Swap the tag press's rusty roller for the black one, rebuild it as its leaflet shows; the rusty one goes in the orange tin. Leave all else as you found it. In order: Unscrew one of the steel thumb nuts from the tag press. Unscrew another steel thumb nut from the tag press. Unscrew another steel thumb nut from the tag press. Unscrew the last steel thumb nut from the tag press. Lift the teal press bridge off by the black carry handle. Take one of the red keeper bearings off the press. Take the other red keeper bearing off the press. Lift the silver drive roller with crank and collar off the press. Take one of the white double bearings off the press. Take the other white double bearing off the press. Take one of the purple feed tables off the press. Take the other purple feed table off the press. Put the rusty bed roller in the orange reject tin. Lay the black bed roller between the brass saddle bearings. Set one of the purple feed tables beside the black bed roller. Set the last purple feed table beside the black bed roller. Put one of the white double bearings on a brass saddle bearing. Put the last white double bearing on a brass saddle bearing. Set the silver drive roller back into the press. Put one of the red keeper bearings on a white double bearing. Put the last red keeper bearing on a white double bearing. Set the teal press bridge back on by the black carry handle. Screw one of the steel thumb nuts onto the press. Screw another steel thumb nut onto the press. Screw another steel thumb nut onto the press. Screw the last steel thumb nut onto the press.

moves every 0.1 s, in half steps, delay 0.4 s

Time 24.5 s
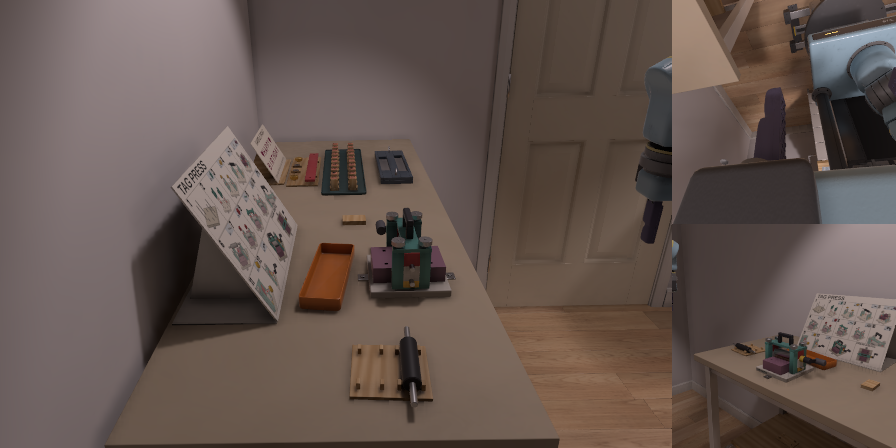C524 R605582405500600501600500499072e655551344

hold
B500501504
B500504513
B500508527
B500512540
B501516551
B502519561
B502521568
B503522573
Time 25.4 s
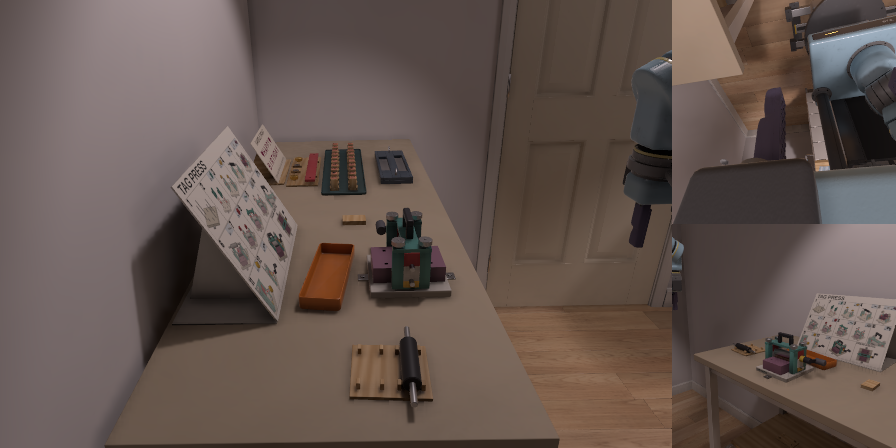C524 R597582401500600501600500505072e652551344

B505522574
B506522574
B507521571
B508519567
B507516558
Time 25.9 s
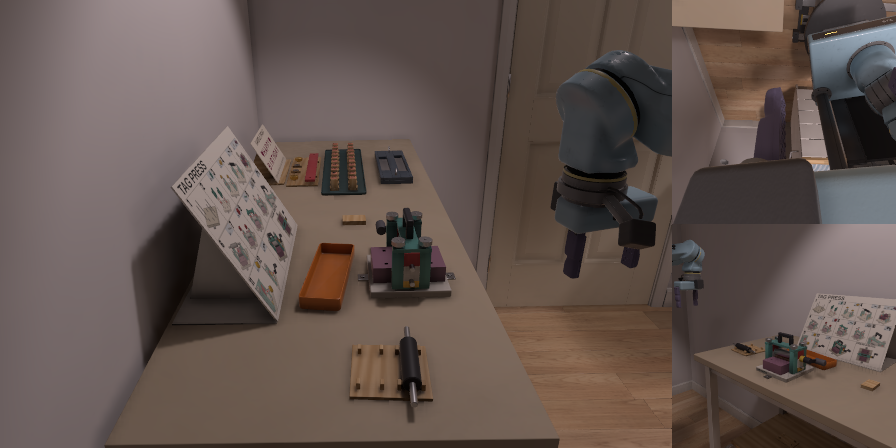C524 R567582382500600501596500529072e635551339

B507513548
B506509538
B502504525
B500500511
hold
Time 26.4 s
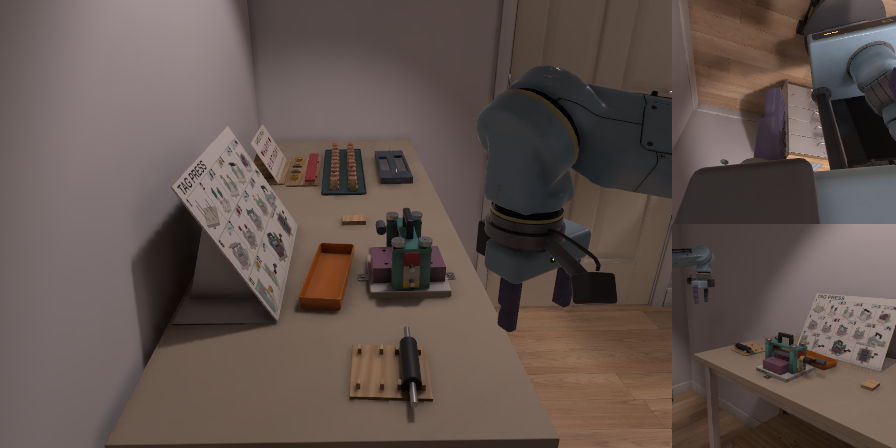C524 R541582357500600501585500552072e617551333

hold
hold
hold
hold
hold
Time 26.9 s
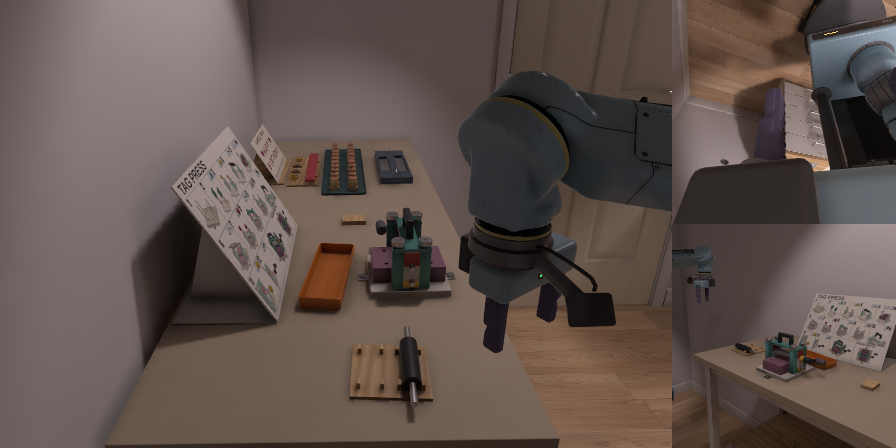C524 R537582351500600501582500557072e613551331

R500496500
R500490500e500490500
R500482500e500480500
R500474500e500470500
R500466500e500464500
R500458500e500460500
R500452500e498460501
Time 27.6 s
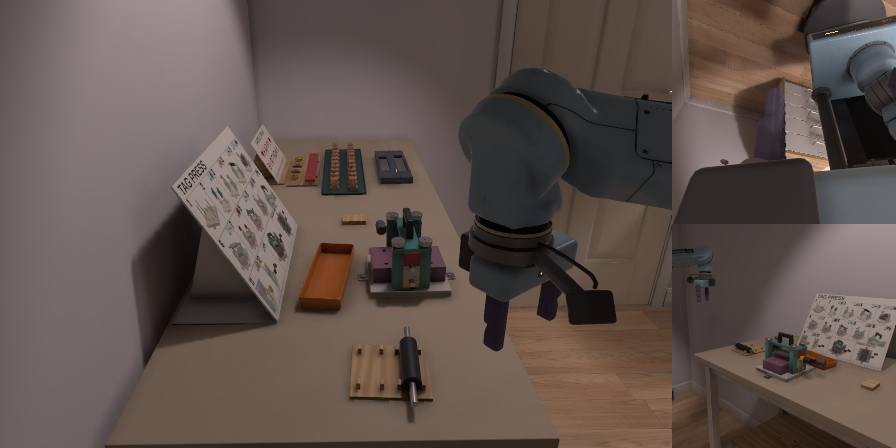C524 R537581351500600501582500557072e613550331

R500448500e496460502
R500454500e498460501
R500462500e500460500
R500462500e500458500
R500460500e500458500
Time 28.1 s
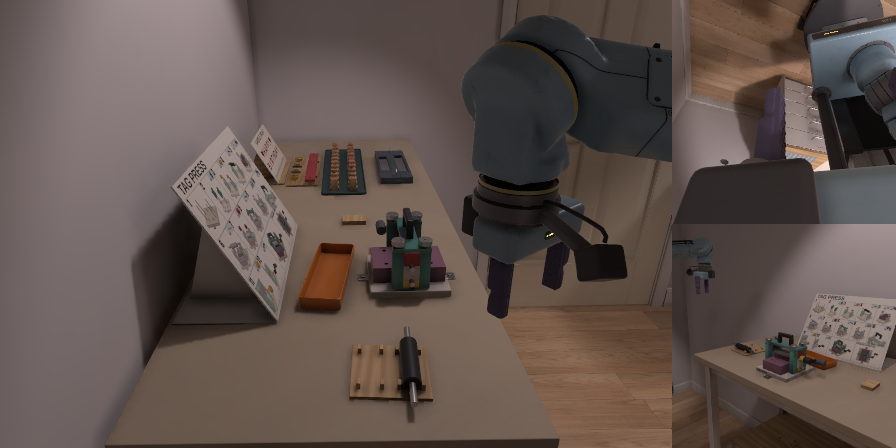C524 R537571351500600501582500557072e613541331

R500456500e500458500
R500456500e500458500
R500460500e500458500
R500458500e500458500
R500458500e500458500
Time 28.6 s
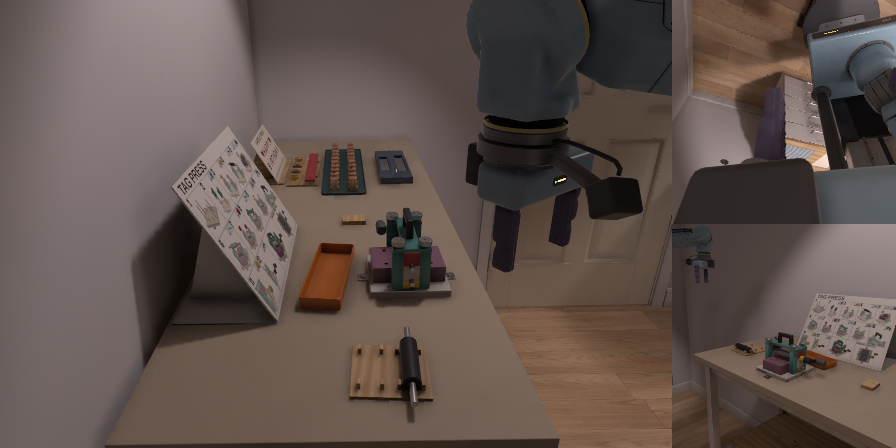C524 R537560351500600501582500557072e612530331

R500458500e500458500
R500460500e500458500
R500458500e500458500
R500458500e500458500
R500458500e500458500
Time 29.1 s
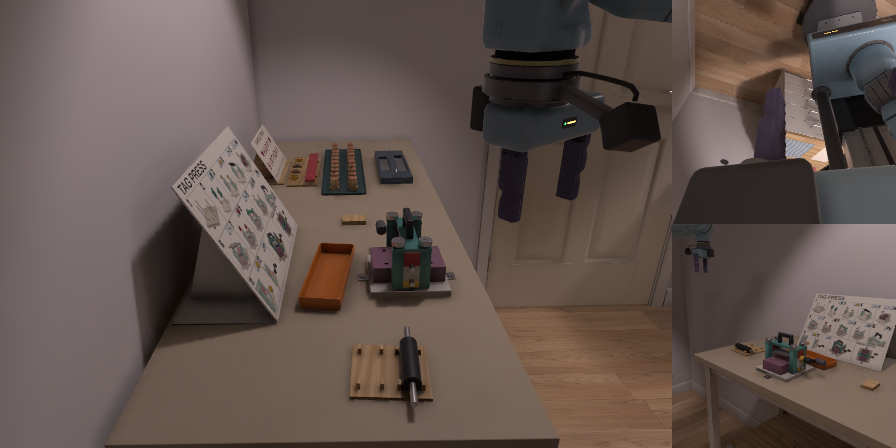C524 R537547351499600501582500557072e612518331

R500460500e500458500
R500460500e500458500
R500460500e500460500
R500458500e500460500
R500460500e500460500
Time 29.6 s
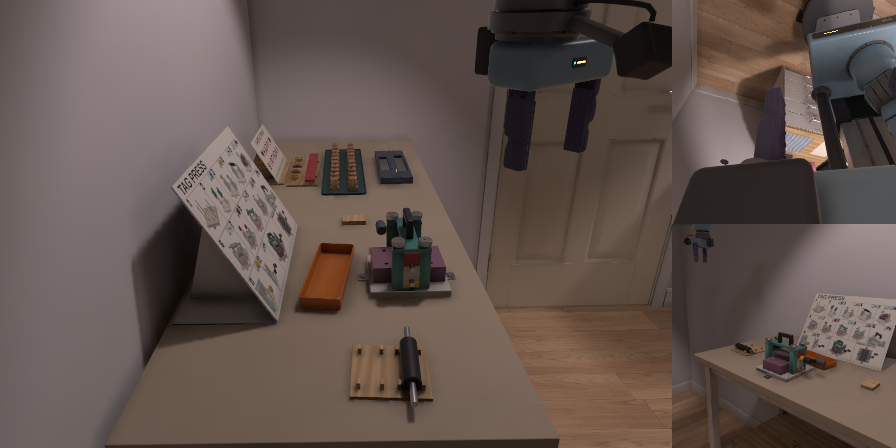C524 R537537351500600501582500557072e612507331

R500462500e500460500
R500462500e500458500
R500458500e500458500
R500456500e500458500
R500458500e500458500
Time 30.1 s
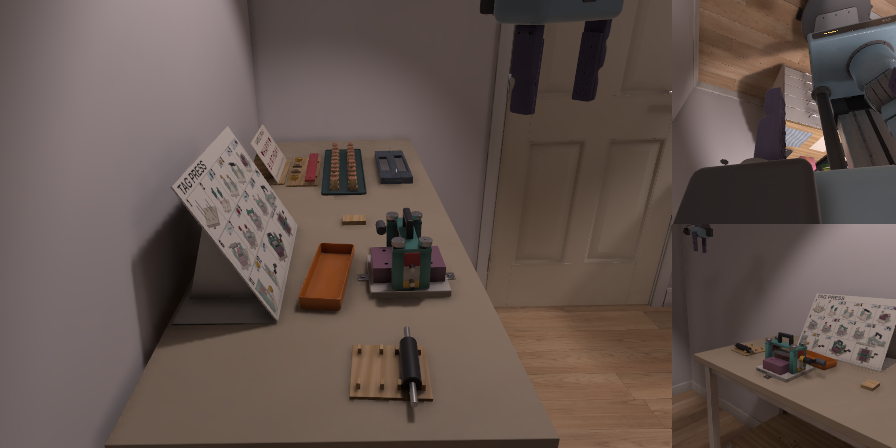C524 R537526351499600501582500557072e612496331

R500464500e502458499
R500470500e504458498
R500476500e504466498
R500486500e502482499
R500494500
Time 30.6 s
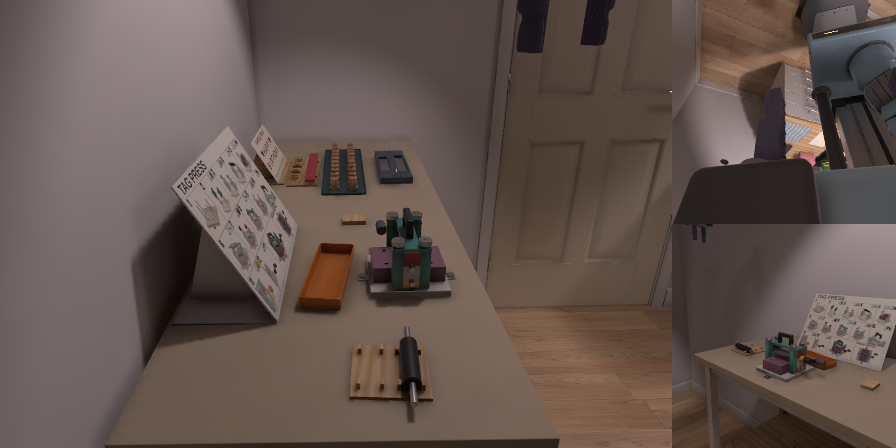C524 R537514351500600501582500557072e612484331

hold
hold
hold
R500504518500506500460
R498512541500512500500
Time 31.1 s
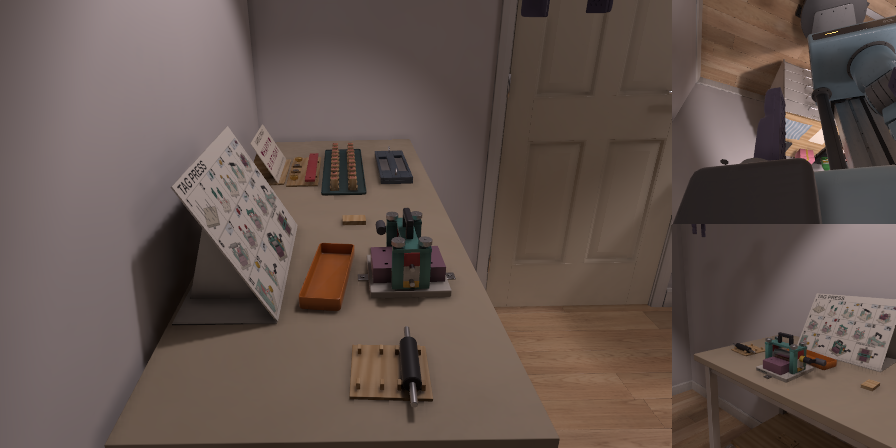C524 R537509351500600501582500557072e613477331

R497528566500518500500
R497544584500522500500
R496556593500526500500
R496560596500526500500
R496560596500526500500
R496560596500526500500
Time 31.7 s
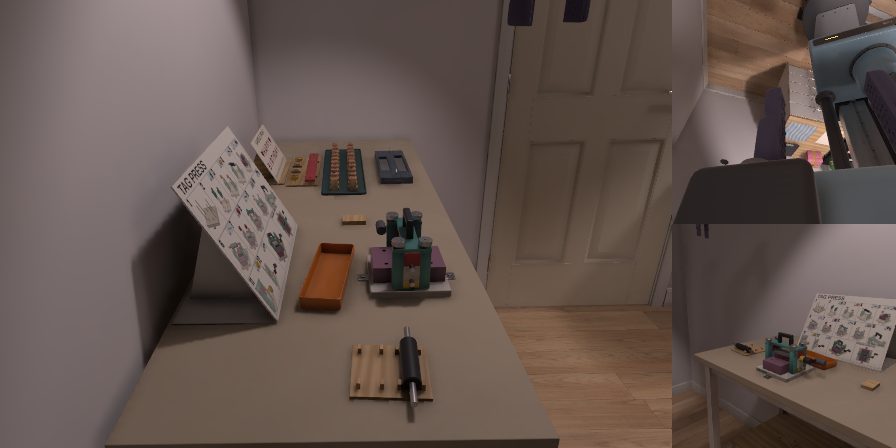C524 R537511359500600501586500550049e611478333

R496562593500528500500
R496564593500528500500
R496564593500526500500
R496566593500526500500
R496566593501526502500
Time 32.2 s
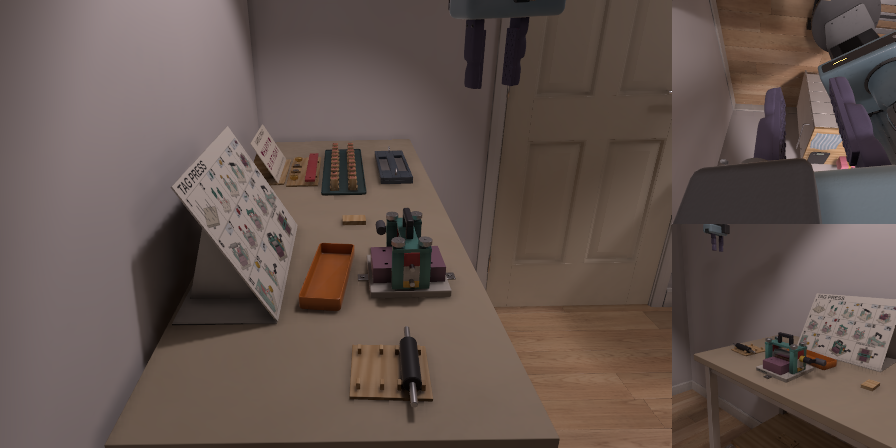C524 R535528385500600500596500528032e603481341

R497566590501524502500
R497568590500524500500
R496568591500526500500
R496568589502526499500
R496570587500524500500
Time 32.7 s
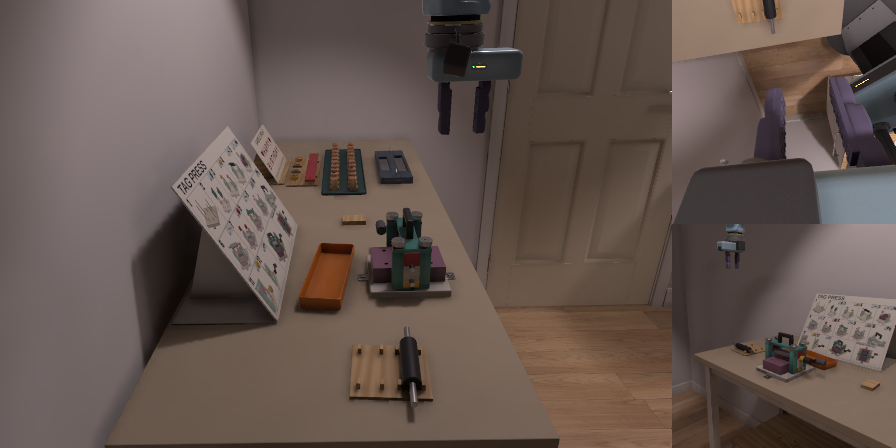C524 R534545411500600500600500503032e592489354

R496572587501524502500
R497574586501524502500
R498574583500524500500
R496576578500522500500
R496570560501516502500
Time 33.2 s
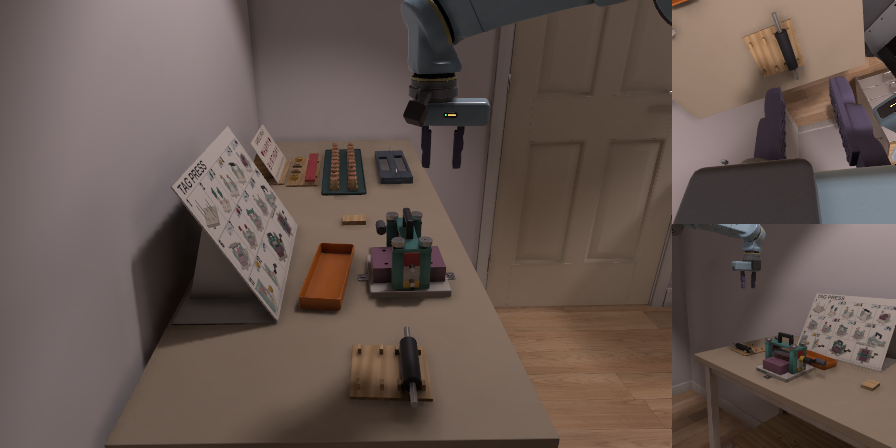C524 R534562433501600500598499481032e581503372

R499556538501510502500
R500530518
R498510505502502499500
hold
R499500498500500500500
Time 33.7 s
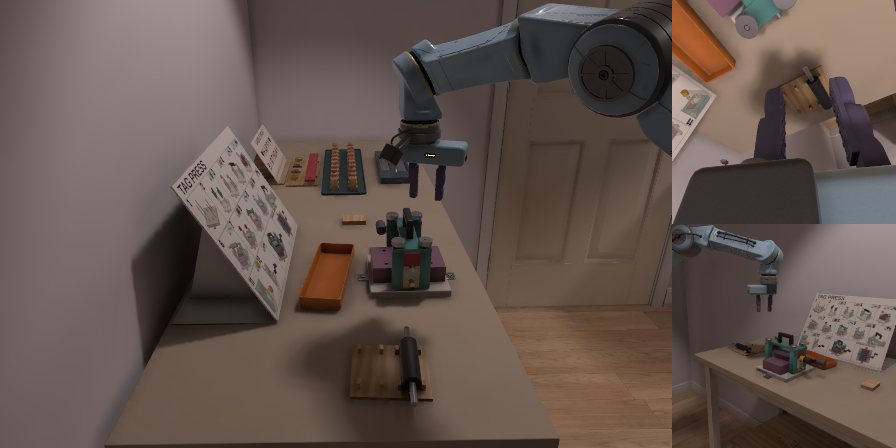C524 R532584456500600499592500460032e575523388

R501500502500504500500
R504496505500526500500
R508496507500550500500
R512502512500576500500
R516510514499598498500
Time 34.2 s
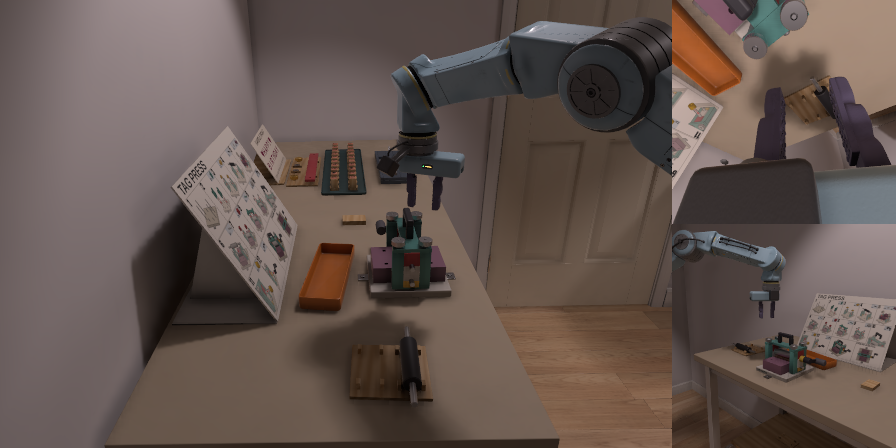C524 R532589459500600500591500458032e575526390

R519518515499606498500
R519522515500608500500
R519528515500606500500
R517538516499604498500
R513552514499586498500
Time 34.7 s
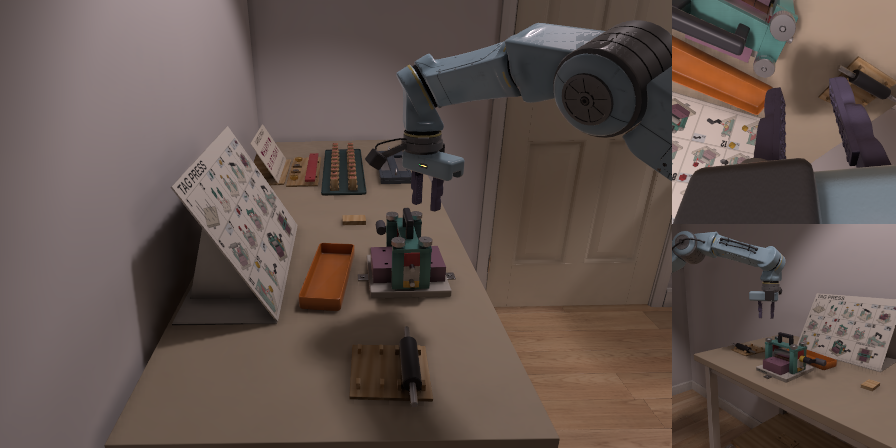C524 R535589461500600500554500416032e573528390

R511560508500562500500
R506556504500532500500
R503544501
R499528498
R498512496501500502468
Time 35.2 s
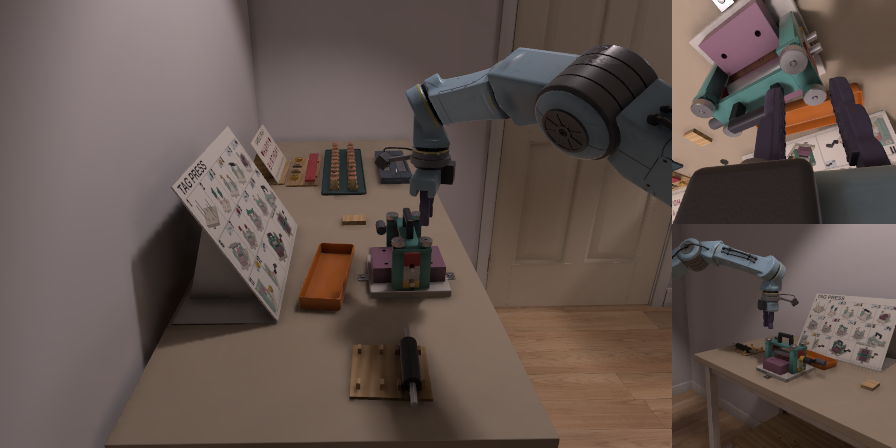C524 R540598465500600500462500407032e569534391

R498502496
hold
hold
hold
hold
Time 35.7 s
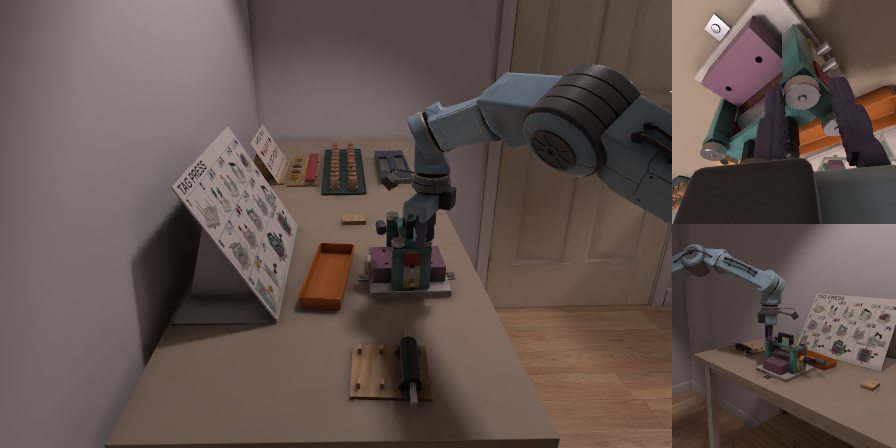C524 R540608466500600500449500414032e567538392

hold
hold
R494500501500452500500
R490500503500406500500
R489500501501390502500
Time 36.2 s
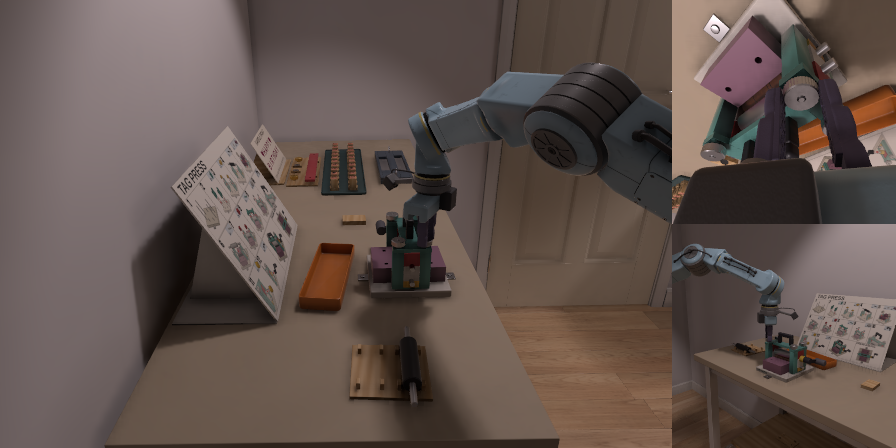C524 R540608466500600500449500414024e567538391

R488500499501388502500
R489500496501390502500
R488500495501390502500
R489500492501390502500
R491500491501390502500
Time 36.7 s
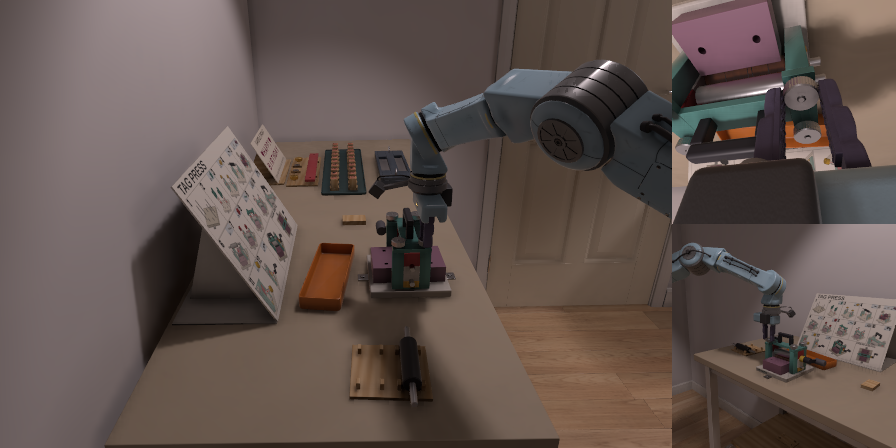C524 R538608466500600500513500401024e570537394

R495498489499388503500
R497498488499386503500
R498498487502388504500
R501498488502388504500
R504498489499390503500
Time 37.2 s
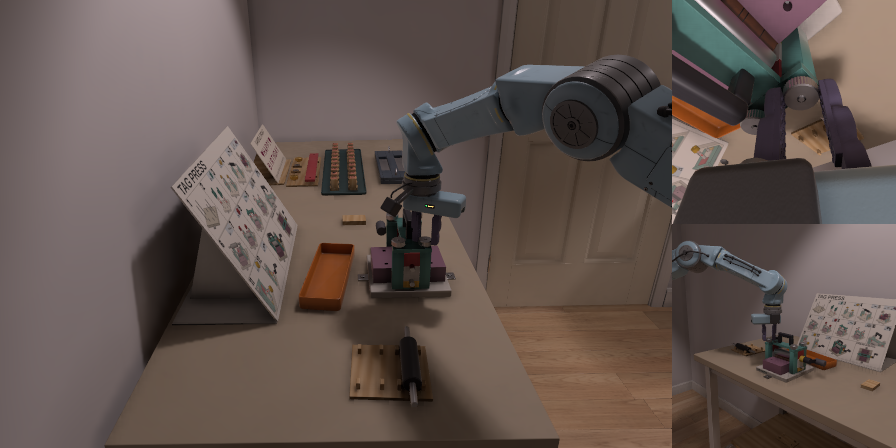C524 R536608465501600500592499461024e574536397

R506498490499392503500
R509498491499390503500
R510498493499390503500
R511498495499390503500
R512498497499388503500
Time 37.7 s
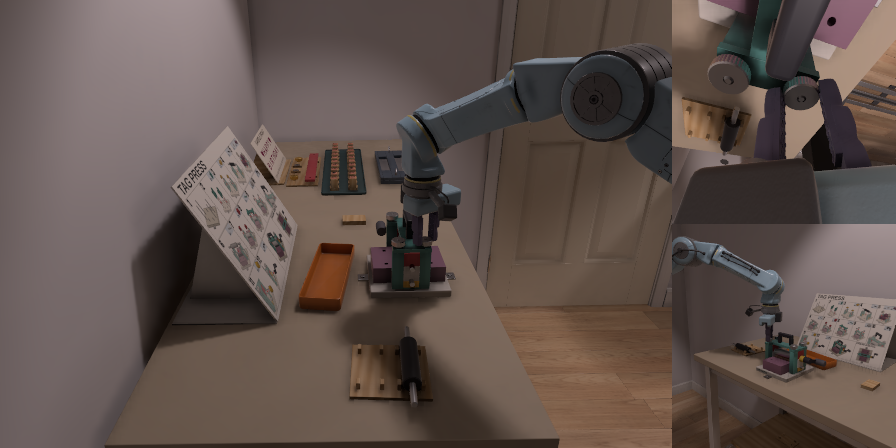C524 R536609462501600500586499552024e579532399

R511498499499392503500
R512498501499394503500
R511498504499394503500
R510498506501396502500
R508496507501396502500
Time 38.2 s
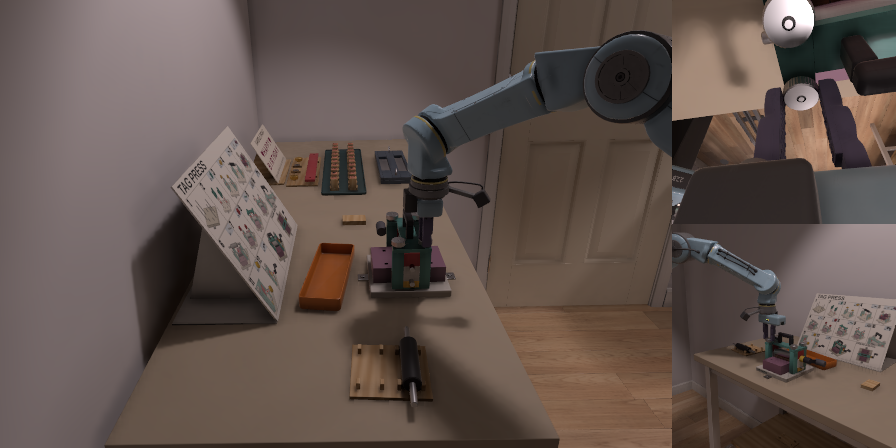C524 R539609460500600500488500599024e587529402

R506496508501398502500
R504496507501426502500
R502496504499466503500
hold
hold
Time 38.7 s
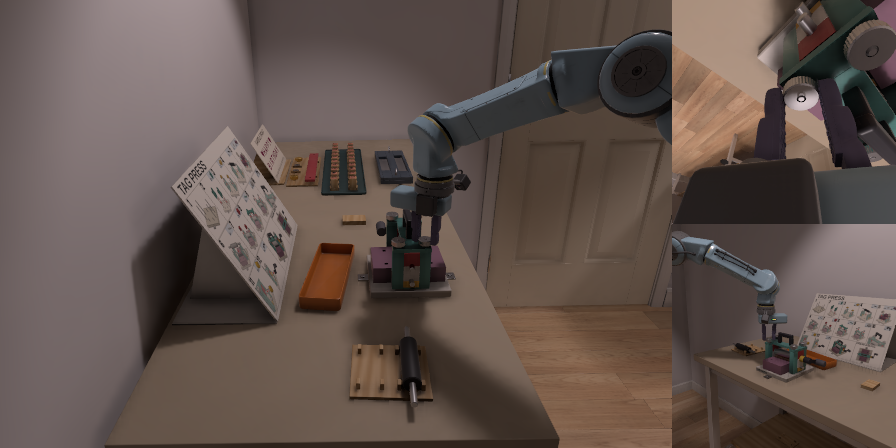C524 R541609461501600500410501544024e593530406

R500496500501500502510
R501496502501500502505
R501496502501508502500
R500502496500542500500
R500502491500578500500e497490495
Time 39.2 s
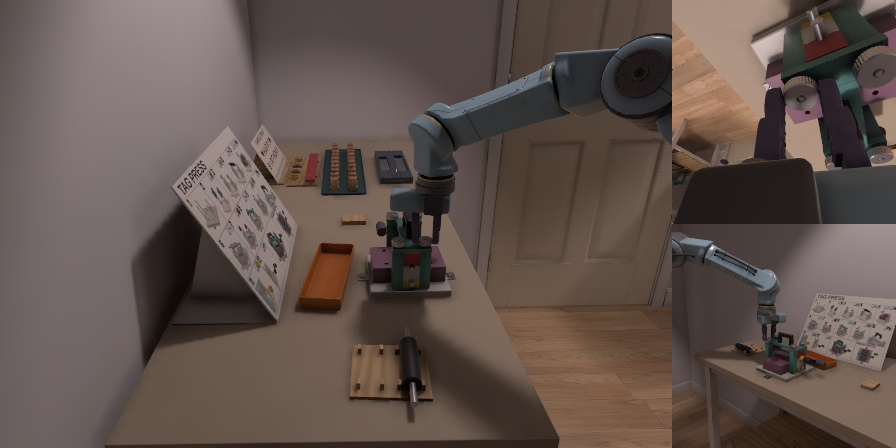C524 R541609462501600500402501521024e595531408

R497500488500598500500
R493500490499602498500
R489502492499604498500
R487502495499604498500
R488500497499606498500
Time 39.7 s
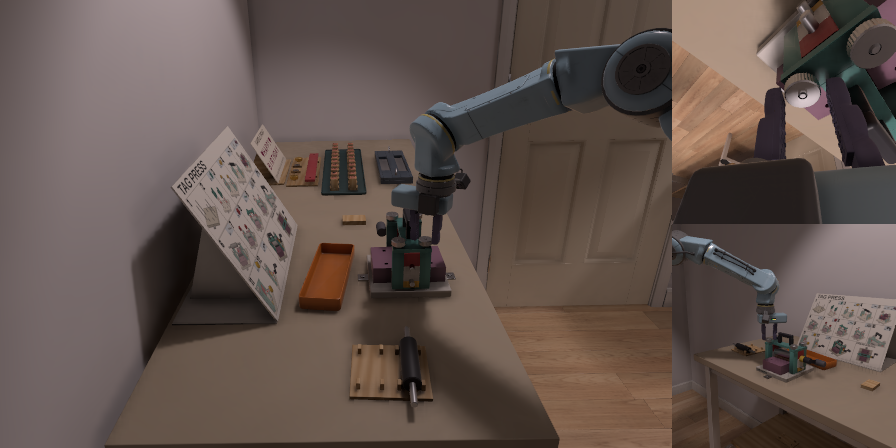C524 R541608461500600500418500557029e595530407

R486500498499606498500
R487500502499608498500
R489500505499610498500
R488500508499612498500
R489502510499610498500
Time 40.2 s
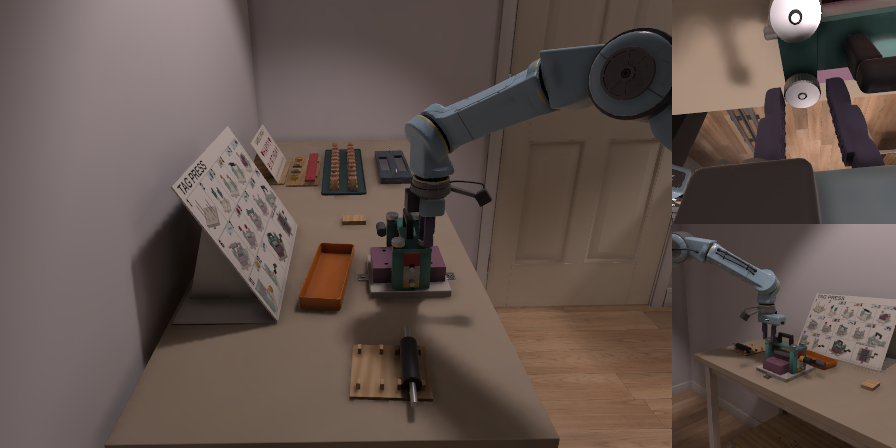C524 R538608460500600500504500600029e588528403

R492502511499612498500
R495500513499614498500
R498500514499614498500
R501502515499612498500
R504500513499610498500
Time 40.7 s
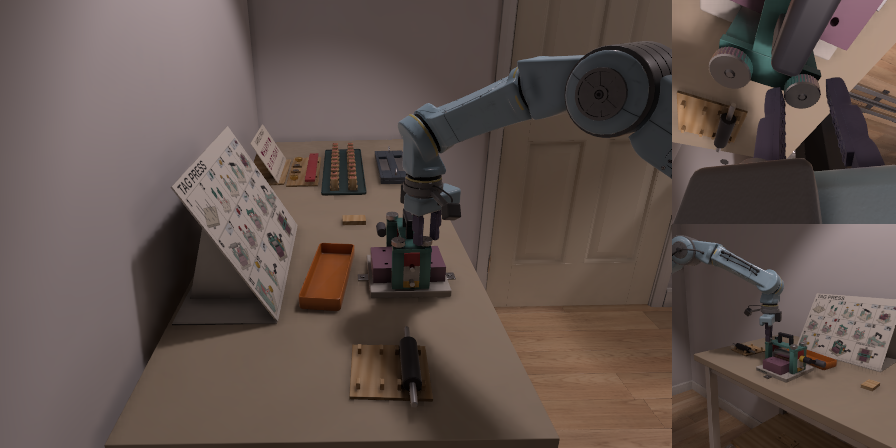C524 R536608461500600500588501547029e581531399

R507500510499612498500
R509502509499612498500
R511500508499612498500
R512500507499612498500
R515502504499612498500
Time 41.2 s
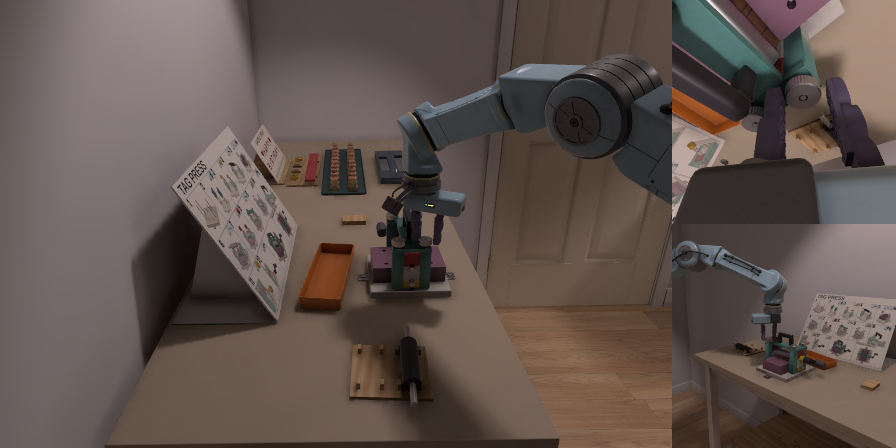C524 R536608465500600500584500445029e575535397

R513502500499612498500
R513500496499614498500
R512500492502612499500
R509500491502602499470
R504498494500562500500
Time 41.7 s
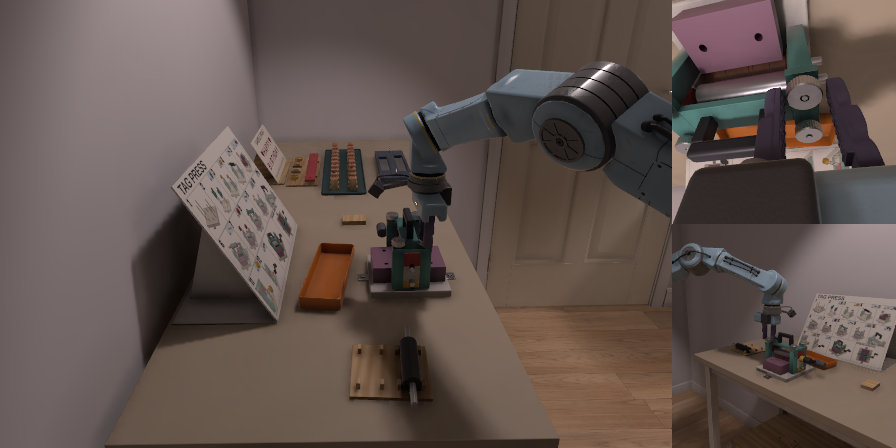C524 R539608467500600500493500400029e571538395

R499500498500510500500
R495500503500450500500
R492500506500406500500
R491500504501390502500
R490500503501388502500
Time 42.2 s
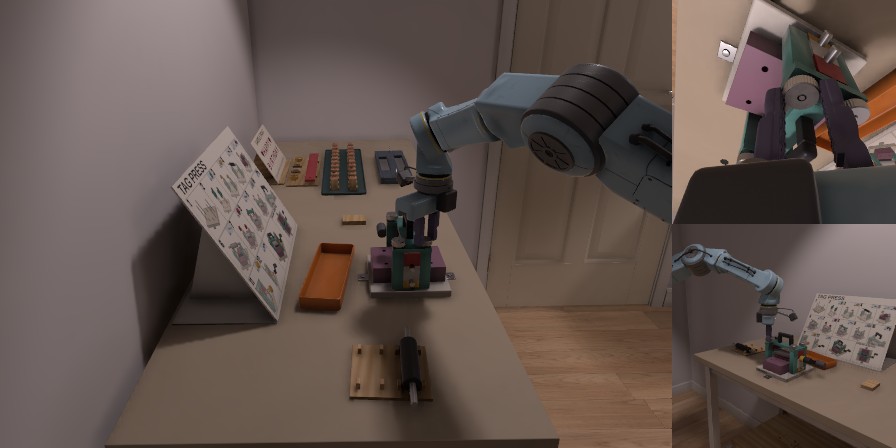C524 R541608465500600500423500436025e566538390

R488500499501388502500
R489500496501386502500
R491500495501386502500
R492500493501388502500
R494500492501388502500
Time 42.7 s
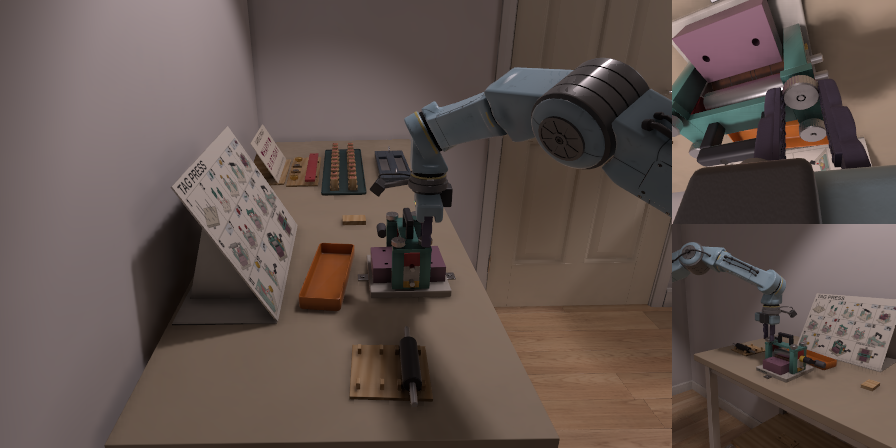C524 R539608466500600500501500400024e570537394

R496498491501388502500
R499498489501388502500
R501498488501386502500
R504498489501386502500
R506498490501388502500
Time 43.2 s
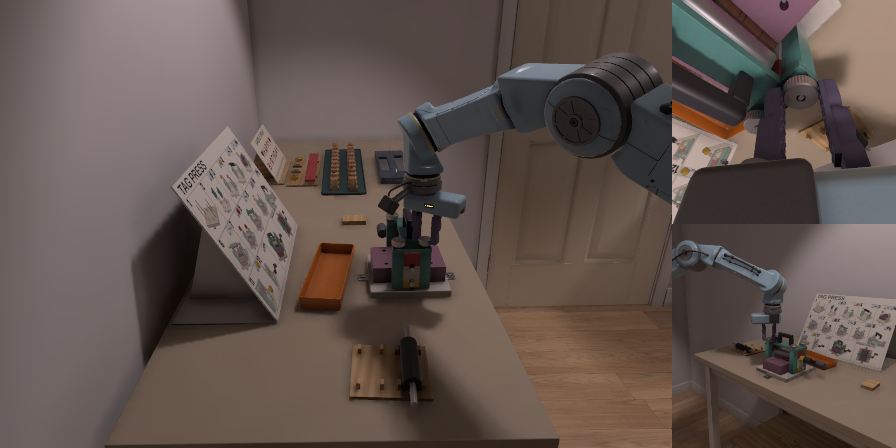C524 R536608465500600500589500454024e575535397

R509498491499388503500
R510498493499390503500
R511498495499388503500
R513498498499388503500
R513498500499394503500
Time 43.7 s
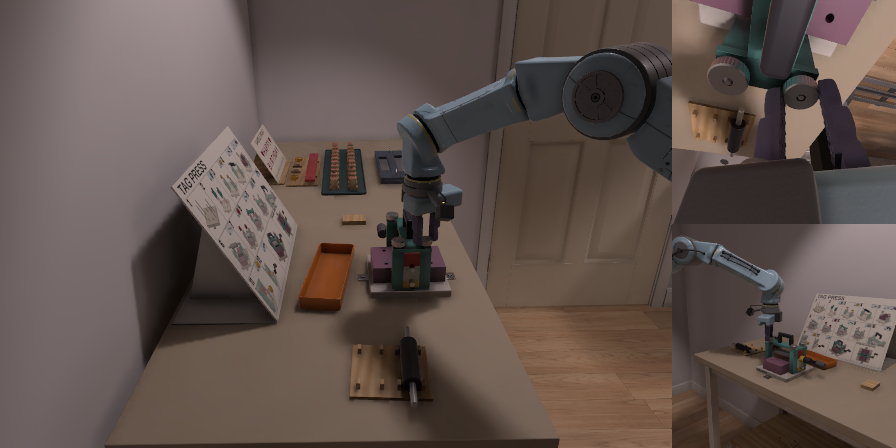C524 R536608461500600500583499556024e580531399

R512498503501394502500
R513498505501394502500
R512498505501394502500
R511498508501396502500
R509496509501396502500
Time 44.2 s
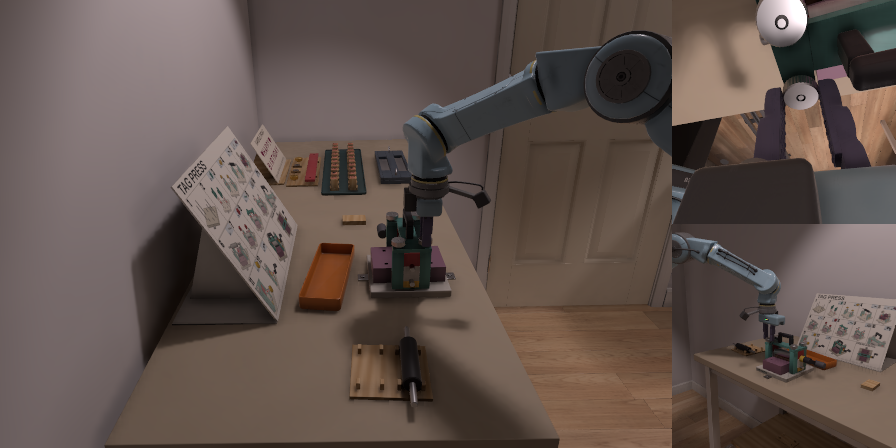C524 R539608460500600500494500600024e587529402

R505496511502396504500
R504496509500414504500
R503496505499454503500
hold
hold
